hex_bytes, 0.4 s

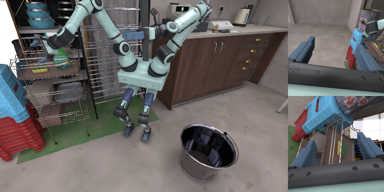R -615 272 813, -88 47 5, -40 -80 46, 94. L -75 128 685, -94 7 -33, -33 10 94, 94. Camera 1133, 2 56 83, 100 -4 0

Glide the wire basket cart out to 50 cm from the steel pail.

7588B77116026857AF000800800800800800800000
